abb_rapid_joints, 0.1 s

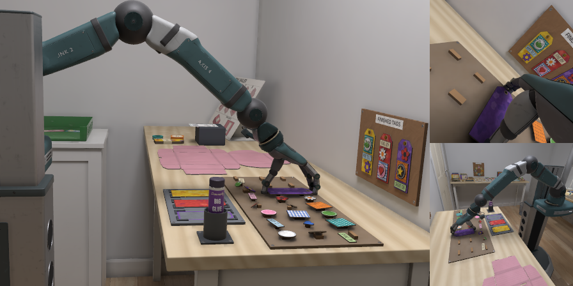R joints 89 54 76 11 0, 87 -707 10, 0 -1 -100, 2 -100 1, 96, tips 16 -21 118, 21 113 120, 4 113 122. Torso joints 595. Base. Camera -1088 -294 343, 97 -17 -17, -17 -98 4
MoveAbsJ [89.0,54.5,76.3,11.4,-0.2], vmax, fine, tool0;
g_MoveTo 96.0;
Set_thumb [15.7,-20.8,118.0];
Set_index [21.2,113.2,119.9];
Set_middle [4.0,113.3,121.8];
Set_torso [595.2];
Set_base [0.0,0.0,0.0];

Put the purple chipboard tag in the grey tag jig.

MoveAbsJ [89.0,54.4,76.2,11.8,-0.2], vmax, fine, tool0;
Set_thumb [15.4,-18.8,118.7];
Set_index [21.2,110.4,120.9];
Set_middle [4.0,110.6,122.7];
Set_base [-0.1,0.0,0.0];
